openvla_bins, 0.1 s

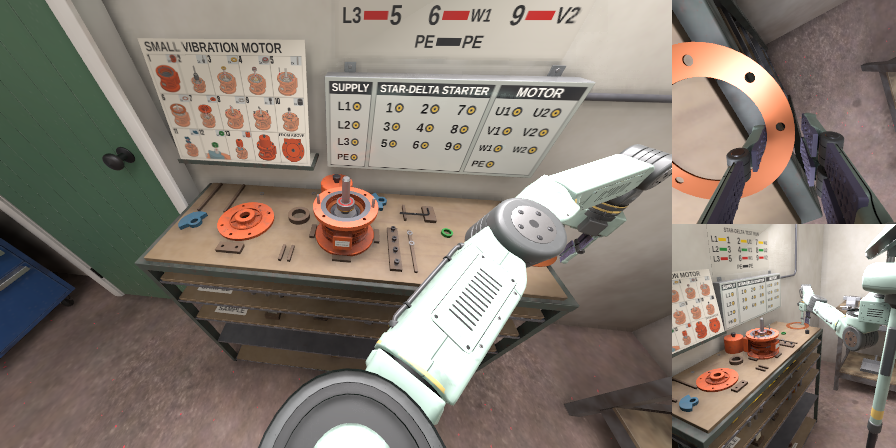R 590 69 601, 0 73 69, 84 37 -39, 35. Base. Head 9 43. Camera 492, 0 -73 -68

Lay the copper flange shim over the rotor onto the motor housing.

128 128 129 128 128 128 74 128 128 128 128 128
